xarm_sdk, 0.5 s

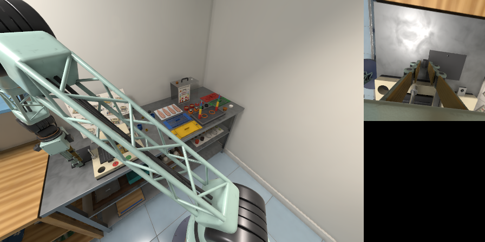R 772 457 53, 0 0 -100, 100 -1 0, 29. Base. Camera 49 161 743, 63 -44 -64, -57 -82 0
arm.set_servo_cartesian([771.7, 457.0, 53.0, 179.8, 0.1, 89.3])
arm.set_gripper_position(139)
base.move(0.0, 0.0, 0.0)

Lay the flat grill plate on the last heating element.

arm.set_servo_cartesian([770.8, 457.9, 34.0, 179.8, 0.1, 88.8])
arm.set_gripper_position(125)
base.move(0.0, -0.1, 0.0)
